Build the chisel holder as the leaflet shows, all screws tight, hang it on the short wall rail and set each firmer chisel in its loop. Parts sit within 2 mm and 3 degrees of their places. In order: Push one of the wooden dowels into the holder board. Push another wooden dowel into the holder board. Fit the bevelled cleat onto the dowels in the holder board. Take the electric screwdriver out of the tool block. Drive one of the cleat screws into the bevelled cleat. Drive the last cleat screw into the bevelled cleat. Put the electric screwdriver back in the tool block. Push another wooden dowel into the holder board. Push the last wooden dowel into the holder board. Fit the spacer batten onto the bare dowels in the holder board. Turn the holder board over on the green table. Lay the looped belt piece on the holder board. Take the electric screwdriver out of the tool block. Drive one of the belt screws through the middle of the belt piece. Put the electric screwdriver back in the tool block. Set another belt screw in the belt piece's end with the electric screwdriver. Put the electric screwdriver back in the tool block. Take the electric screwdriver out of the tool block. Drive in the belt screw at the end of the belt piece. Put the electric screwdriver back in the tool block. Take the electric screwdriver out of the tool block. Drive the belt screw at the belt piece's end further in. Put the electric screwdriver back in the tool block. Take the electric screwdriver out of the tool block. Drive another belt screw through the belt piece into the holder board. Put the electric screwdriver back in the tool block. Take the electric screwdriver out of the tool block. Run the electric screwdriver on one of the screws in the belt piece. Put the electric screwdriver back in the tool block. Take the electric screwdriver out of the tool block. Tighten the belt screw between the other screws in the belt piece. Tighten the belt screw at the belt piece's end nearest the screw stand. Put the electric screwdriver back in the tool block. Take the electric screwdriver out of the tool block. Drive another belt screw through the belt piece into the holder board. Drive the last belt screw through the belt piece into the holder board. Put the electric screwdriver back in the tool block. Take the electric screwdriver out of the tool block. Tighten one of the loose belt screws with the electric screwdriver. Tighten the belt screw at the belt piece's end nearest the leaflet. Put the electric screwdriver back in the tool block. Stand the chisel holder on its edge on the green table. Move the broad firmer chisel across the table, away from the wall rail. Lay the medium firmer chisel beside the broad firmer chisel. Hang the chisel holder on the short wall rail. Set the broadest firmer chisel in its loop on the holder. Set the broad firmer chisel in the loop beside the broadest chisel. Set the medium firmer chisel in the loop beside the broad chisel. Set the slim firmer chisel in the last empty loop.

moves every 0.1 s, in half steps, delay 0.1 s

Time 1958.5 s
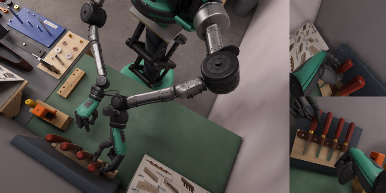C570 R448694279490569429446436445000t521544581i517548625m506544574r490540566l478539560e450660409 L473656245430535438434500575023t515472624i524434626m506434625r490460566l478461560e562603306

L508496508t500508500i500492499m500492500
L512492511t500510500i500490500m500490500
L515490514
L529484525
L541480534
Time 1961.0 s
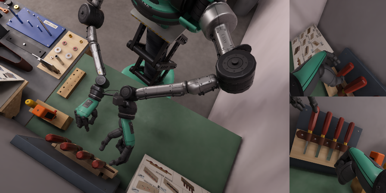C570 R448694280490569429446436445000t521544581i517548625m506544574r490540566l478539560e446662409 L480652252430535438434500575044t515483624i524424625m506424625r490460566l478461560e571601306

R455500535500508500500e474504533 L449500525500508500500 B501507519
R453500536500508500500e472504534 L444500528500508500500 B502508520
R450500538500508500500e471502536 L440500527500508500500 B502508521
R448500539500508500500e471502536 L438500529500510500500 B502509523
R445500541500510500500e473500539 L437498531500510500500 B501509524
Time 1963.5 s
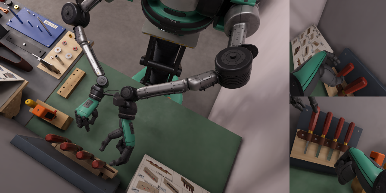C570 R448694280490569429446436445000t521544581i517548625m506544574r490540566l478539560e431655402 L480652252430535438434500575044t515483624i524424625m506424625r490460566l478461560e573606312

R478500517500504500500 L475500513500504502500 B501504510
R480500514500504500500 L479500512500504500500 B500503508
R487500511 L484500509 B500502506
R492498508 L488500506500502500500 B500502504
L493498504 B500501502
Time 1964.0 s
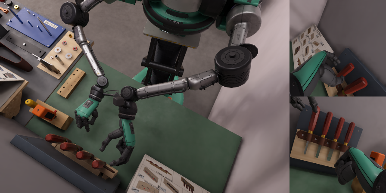C570 R448694279490569429447436445000t521544581i517548625m506544574r490540566l478539560e431653402 L480652252430535438434499575044t515483624i524424625m506424625r490460566l478461560e573608314

R498500501
hold
hold
hold
hold
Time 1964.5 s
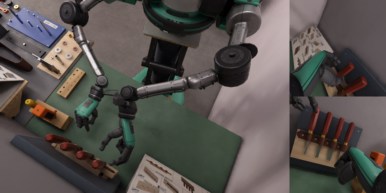C570 R448694280490569429447436445000t521544581i517548625m506544574r490540566l478539560e431652402 L480652252430534438434499575044t515483624i524424625m506424625r490460566l478461560e574608314

R489504495493496513500
R475508492486490525500
R469512491482488533500
R469512491482488533500
R472514489482488533500
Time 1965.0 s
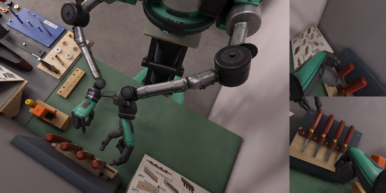C570 R443695278483560422463422449000t521544581i517548625m506544574r490540566l478539560e432654402 L480652252430534438434499575044t515483624i524424625m506424625r490460566l478461560e574608314

R472512489483490531500
R472510487483490529500
R474510488486492524500
R479506485491494514500
R486500482
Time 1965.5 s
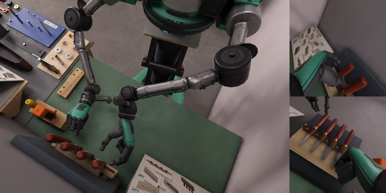C570 R435698275477544413488410458000t521544581i517548625m506544574r490540566l478539560e434657399 L480652252430534438434499575044t515483624i524424625m506424625r490460566l478461560e574608314

R490498479
R490498481
R493498488
hold
hold
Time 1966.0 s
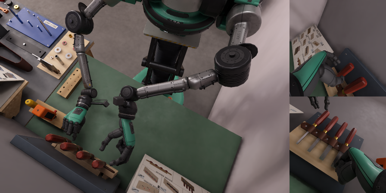C570 R433697270478542412489409459000t521544581i517548625m506544574r490540566l478539560e436657395 L480652252430534438434499575044t515483624i524424625m506424625r490460566l478461560e574608314

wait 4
R502500500
hold
hold
R502498500
hold
hold
R501500494
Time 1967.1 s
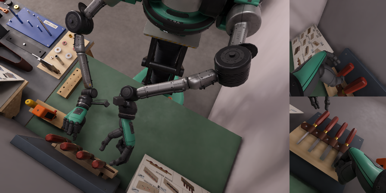C570 R433697270478542412489409459000t521544581i517548625m506544574r490540566l478539560e436658395 L480652252430534438434499575044t515483624i524424625m506424625r490460566l478461560e574608314

R505500489
R503498488
R500498492
R497498495
R497500495
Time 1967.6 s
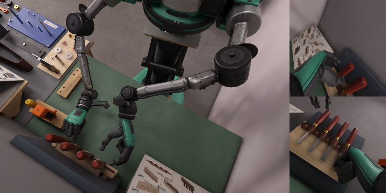C570 R433697268478543412489409459000t521544581i517548625m506544574r490540566l478539560e437658393 L480652252430534438434499575044t515483624i524424625m506424625r490460566l478461560e574608314

hold
R499500498
hold
hold
hold
hold
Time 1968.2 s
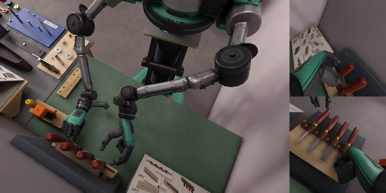C570 R433697268478542412489409459000t521544581i517547624m506544574r490540566l478539560e437658392 L480652252430534438434499575044t515483624i524424625m506424625r490460566l478461560e574608314

hold
hold
R503500505
R508500510
R513498513
R522498509
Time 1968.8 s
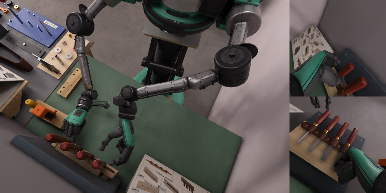C570 R434697269478543412489410459000t521544581i517548624m506544574r490540566l478539560e437658393 L480652252430534438434499575044t515483624i524424625m506424625r490460566l478461560e574608314

R550500489
R576500466e528518467
R591500453e539522454
R591500451500500502500
R579500453
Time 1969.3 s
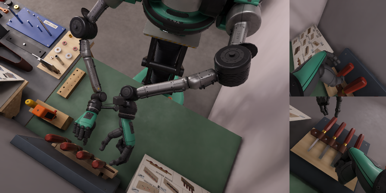C570 R448697264478542412489409459000t521544581i517548624m506544574r490540566l478539560e442661389 L480652252430534438434499575044t515483624i524424625m506424625r490460566l478461560e574607314

R557500458
R531500474
hold
R500498500
hold
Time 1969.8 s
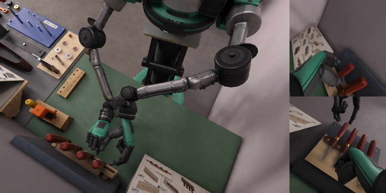C570 R460698255477542412490409459000t521544581i517548624m506544574r490540566l478539560e450665381 L480652252430534438434499575044t515483624i524424625m506424625r490460566l478461560e574608314

hold
hold
R497498497
R493498494
R494498492
R495500495
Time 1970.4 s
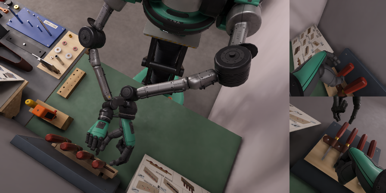C570 R460697255477542412490409459000t521544581i517548624m506544574r490540566l478539560e450664380 L480652252430534438434499575044t515483624i524424625m506424625r490460566l478461560e574608314

R497500495
R499498496
R499498496
hold
hold
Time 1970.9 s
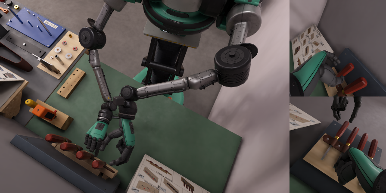C570 R459697253478542412490409459000t521544581i517547624m506544574r490540566l478539560e451664379 L480652252430534438434499575044t515483624i524424625m506424625r490460566l478461560e574608314

hold
hold
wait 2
R501500504
R506500510
R511500513
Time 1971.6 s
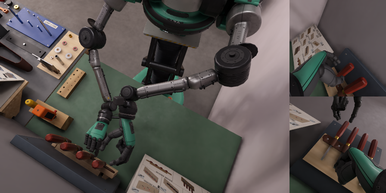C570 R459697254477542412490409459000t521544581i517547624m506544574r490540566l478539560e450664380 L480652252430534438434499575044t515483624i524424625m506424625r490460566l478461560e574608314

R518500510
R540500497
R563500478
R563500465
R548500462
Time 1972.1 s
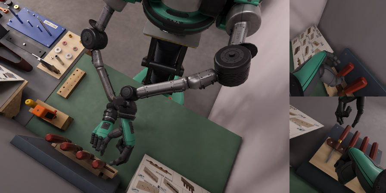C570 R467698253478542412490409459000t521544581i517548624m506544574r490540566l478539560e454666379 L480652252430534438434499575044t515483624i524424625m506424625r490460566l478461560e574608314

R526500475
hold
hold
hold
hold
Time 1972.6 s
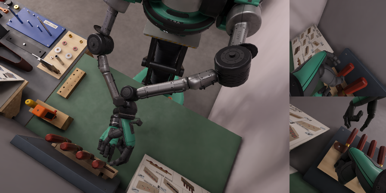C570 R473698248477542412490409459000t521544581i517548624m506544574r490540566l478539560e460667374 L480652252430534438434499575044t515483624i524424625m506424625r490460566l478461560e574608314

hold
R497498497
R491496494
R492496492
R496498493
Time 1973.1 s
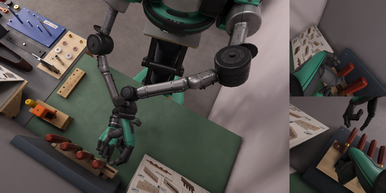C570 R472697247477542412490409459000t521544581i517548624m506544574r490540566l478539560e460666373 L480652252430534438434499575044t515483624i524424625m506424625r490460566l478461560e574608314

R497500495
R497500495
hold
R499498498
hold
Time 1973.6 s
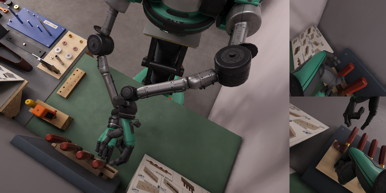C570 R472697246478542412490409459000t521544581i517547624m506544574r490540566l478539560e460666372 L480652252430534438434499575044t515483624i524424625m506424625r490460566l478461560e574608314

hold
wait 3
R497502497
R497502495
hold
hold
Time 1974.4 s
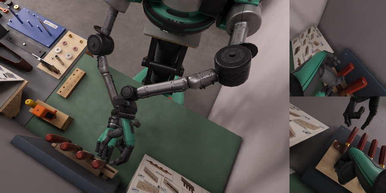C570 R472697246478542412490409459000t521544581i517546624m506543574r490540566l478539560e460666372 L480652252430534438434499575044t515483624i524424625m506424625r490460566l478461560e574608314

hold
Ri500502501
hold
hold
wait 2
R501502502
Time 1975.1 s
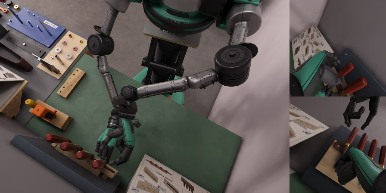C570 R472697246477542412490409459000t521544581i518546624m506544574r490540566l478539560e460666372 L480652252430534438434499575044t515483624i524424625m506424625r490460566l478461560e574608314

R506502512
R510500517
R512498519
R512496521
R509496523
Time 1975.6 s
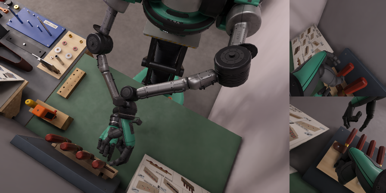C570 R473697249477542412490409459000t521544581i518547624m506544574r490540566l478539560e459667374 L480652252430534438434499575044t515483624i524424625m506424625r490460566l478461560e574608314

R505496530e477500521
R497492540
R475488556
R453482569
R441478579
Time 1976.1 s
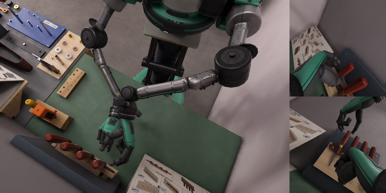C570 R471695260477542412490409459000t521544581i518547624m506544574r490540566l478539560e452667382 L480652252430534438434499575044t515483624i524424625m506424625r490460566l478461560e574608314

R436478580
R435478577
R433478577 L500500500
R433476579
R434476579e450438566
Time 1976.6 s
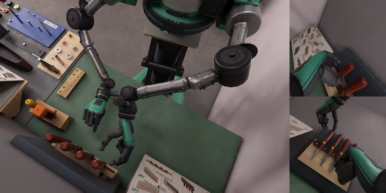C570 R455689281477542412490409459000t521544581i518547624m506544574r490540566l478539560e435659402 L480652252430534438434499575044t515483624i524424625m506424625r490460566l478461560e574608314

R436476582e455430561
R439478576
R460486548
hold
hold
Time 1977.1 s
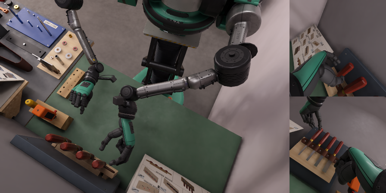C570 R441684298478542412490409459000t521544581i518547624m506544574r490540566l478539560e426644417 L480652252430534438434499575044t515483624i524424625m506424625r490460566l478461560e574608314

hold
hold
hold
R507482530 L529490533t500502500i500498500m500498500
R515466559 L561482563t500508500i500492500m500492500
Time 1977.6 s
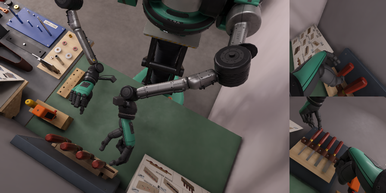C570 R442684298477542412490409459000t521544581i518547624m506544574r490540566l478539560e426644417 L480652253430534438434499575044t515483624i524424625m506424625r490460566l478461560e574608314

R522458573 L578476580t500513500i500487500m500487500
R525458571 L576478581m500490500
R523460571 L574480579
R520464566 L568482571
R513478542 L543490545
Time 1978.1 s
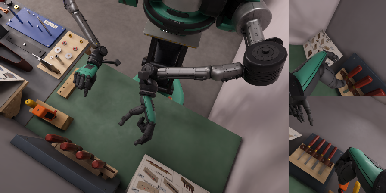C570 R447674316477542412490409459000t521544581i518547624m506544574r490540566l478539560e422630426 L500647273430534438434499575069t515495624i524411625m506411625r490460566l478461560e590599311

L516496518
R500500500 L501500502
hold
hold
hold
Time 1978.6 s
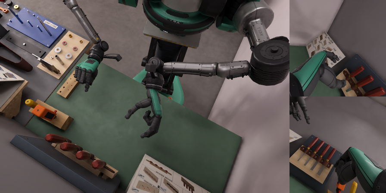C570 R448672320477542412490409459000t521544581i518547624m506544574r490540566l478539560e422625428 L504646276430534438434499575070t515496624i524411625m506411625r490460566l478461560e594597311

hold
hold
hold
L500500498
L502500499
hold
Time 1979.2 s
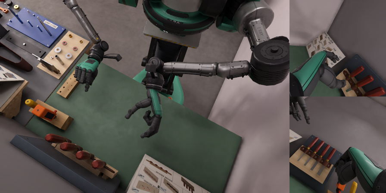C570 R448672320477542412490409459000t521544581i518547624m506544574r490540566l478539560e422625428 L504646276430534438434499575070t515496624i524411625m506411625r490460566l478461560e594597311

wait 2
Rt500500502i499504501m500500501
Rt499499514i498518504m499501512r500499505l500499501
Rt497483536i498533504m498512532r499501524l501497514
Rt495456540i502547500m498541546r497527550l499510538
Rt495447525i504540497m498554537r497554549l495544546
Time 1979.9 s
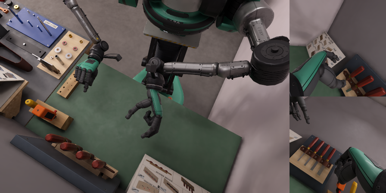C570 R448672320477542412490409459000t520542598i516563628m505545590r490538575l478537564e422625428 L504646276430534438434499575070t515496624i524411625m506411625r490460566l478461560e595597311

Rt497463507m500543516r498562526l494565525
Rt499483498i503514496m500523501r500534505l497547504
Rm500512499r501517498l499523494
Rr500507499l500509496
hold
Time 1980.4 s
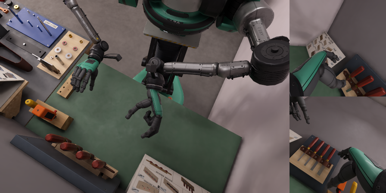C570 R448672320477542412490409459096t515489623i521602625m504603625r488601623l473599605e422625428 L504646276430534438434499575070t515496624i524411625m506411625r490460566l478461560e595597311

Rr500502499
hold
hold
hold
hold
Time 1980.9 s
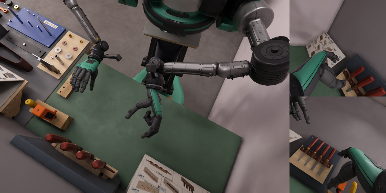C570 R448672320477542412490409459096t515488623i521601626m504607625r488607621l472604603e422625428 L504646276430534438434499575070t515496624i524411625m506411625r490460566l478461560e595597311

hold
hold
hold
hold
hold
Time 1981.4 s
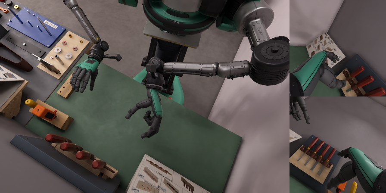C570 R448672320477542412490409459096t515488623i521601626m504607625r488607621l472604603e422625428 L504646276430534438434499575070t515496624i524411625m506411625r490460566l478461560e595597311

done
